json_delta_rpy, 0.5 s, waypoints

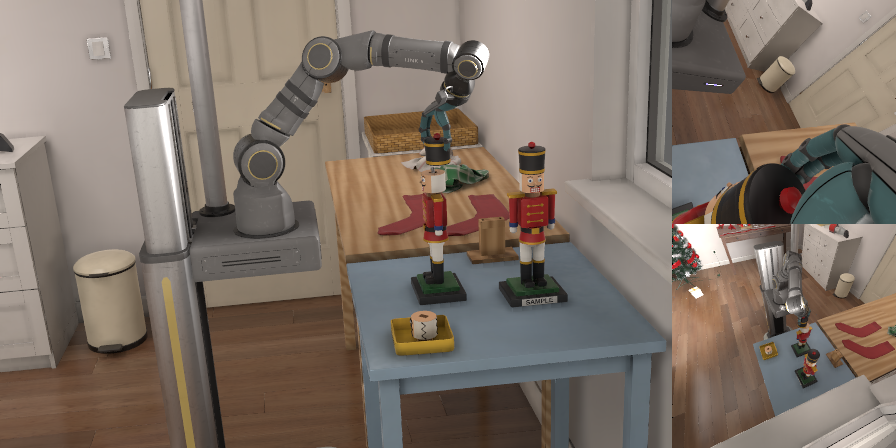R 452 -22 367, 0 0 -100, -51 86 0, 49, tips 13 6 105, 18 68 105, 3 67 105. Base. Camera 139 -1852 822, 4 95 -32, 99 -7 -8

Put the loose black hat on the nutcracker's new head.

{"arm": {"position": {"x": -7.8, "y": 25.1, "z": -3.3}, "rotation": {"roll": 0.1, "pitch": 0.3, "yaw": 7.5}, "grip": 0.44, "thumb": {"thumb_x": 1.1, "thumb_y": 22.1, "thumb_z": -2.8}, "index": {"index_x": -0.6, "index_y": -14.5, "index_z": -2.0}, "middle": {"middle_x": 0.5, "middle_y": -9.2, "middle_z": -1.9}}, "base": {"forward": 0.4, "left": 0.5, "turn_left": 0.0}}
